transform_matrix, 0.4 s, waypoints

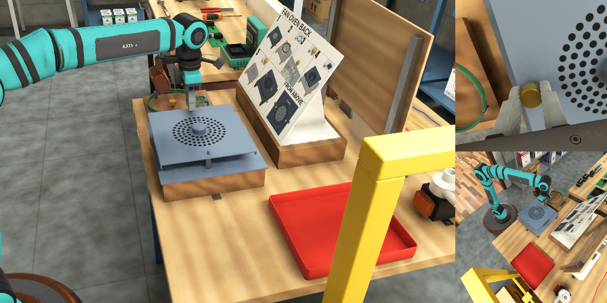R 744 -47 990, 0 0 -100, -48 -88 0, 23. Camera 26 -944 1649, 57 58 -59, 73 -68 3
matrix: 0.877 -0.481 0.001 0.744 -0.481 -0.877 -0.002 -0.047 0.002 0.001 -1.000 0.990; gripper: 0.023

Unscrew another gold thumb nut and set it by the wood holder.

matrix: 0.833 -0.554 0.011 0.745 -0.554 -0.833 0.002 -0.039 0.008 -0.008 -1.000 1.007; gripper: 0.000
